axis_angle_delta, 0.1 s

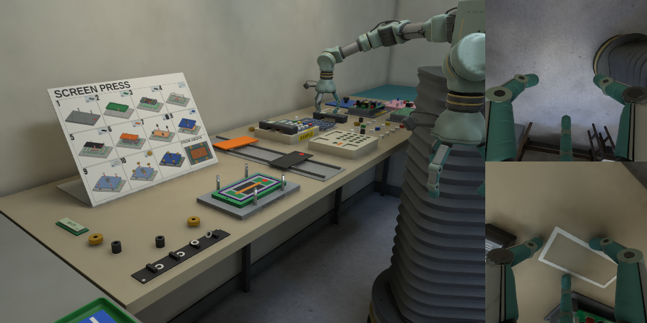R 436 -622 814, 0 0 -100, -53 -85 0, 81, tips 0 -49 147, 42 24 146, -42 24 146. L 304 505 920, -1 1 -100, 20 -98 -1, 95, tips 0 55 146, 48 -28 146, -48 -27 147. Base. Camera 640 1270 1229, 9 -94 -34, -100 -10 0

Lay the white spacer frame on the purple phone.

right position: 0.0 -0.1 -0.2; gripper: 7.9; thumb: 0.0 0.2 0.0; index: -0.2 -0.1 0.1; middle: 0.2 -0.2 0.1
left position: 0.0 0.0 0.0; rotation: -0.76 0.64 0.04 0.1; gripper: 9.5; thumb: 0.0 0.0 0.0; index: 0.0 0.0 0.0; middle: 0.0 0.0 0.0
base: 0.0 0.0 0.0
